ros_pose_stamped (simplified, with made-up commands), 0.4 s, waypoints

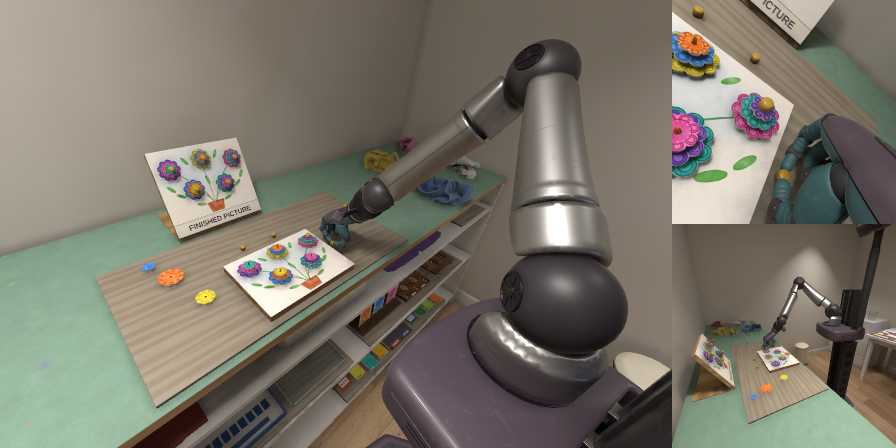R 561 -12 18, 0 0 -100, 97 22 0, 2, tips 18 34 106, 19 57 108, 7 44 63, -10 42 57, -22 41 51. Base. Camera -3 366 542, 69 -47 -56, -51 -86 9
pose: {position: {x: 0.5612, y: -0.0118, z: 0.0183}, orientation: {x: 0.623, y: 0.782, z: 0.000, w: 0.000}}
gripper: {position: 0.0017}
thumb: {thumb_x: 0.0178, thumb_y: 0.0340, thumb_z: 0.1061}
index: {index_x: 0.0187, index_y: 0.0572, index_z: 0.1083}
middle: {middle_x: 0.0067, middle_y: 0.0442, middle_z: 0.0634}
ring: {ring_x: -0.0102, ring_y: 0.0417, ring_z: 0.0569}
little: {little_x: -0.0215, little_y: 0.0411, little_z: 0.0514}
base: {forward: 0.0000, left: 0.0000, turn_left: 0.000}

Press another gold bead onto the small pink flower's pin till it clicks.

pose: {position: {x: 0.5379, y: 0.0328, z: 0.0750}, orientation: {x: 0.622, y: 0.783, z: 0.000, w: 0.000}}
gripper: {position: 0.0000}
thumb: {thumb_x: 0.0183, thumb_y: 0.0427, thumb_z: 0.1016}
index: {index_x: 0.0198, index_y: 0.0474, index_z: 0.1027}
middle: {middle_x: 0.0067, middle_y: 0.0444, middle_z: 0.0630}
ring: {ring_x: -0.0106, ring_y: 0.0420, ring_z: 0.0566}
little: {little_x: -0.0215, little_y: 0.0421, little_z: 0.0504}
base: {forward: -0.0001, left: -0.0002, turn_left: 0.000}
